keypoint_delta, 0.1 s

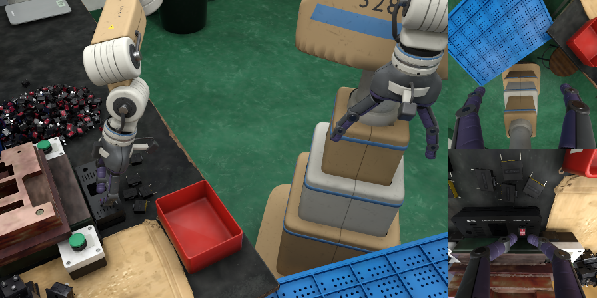R -249 657 534, -35 92 -16, 43 0 -90, 17, tips 0 -17 146, 0 16 146. L 260 456 478, 0 100 0, -96 0 27, 126, tips 0 75 146, 0 -74 147. Camera 726, 0 70 71, 100 0 0

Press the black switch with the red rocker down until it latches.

R496500502512503488509502504t500503500i500496500 L500500500500500500500500500
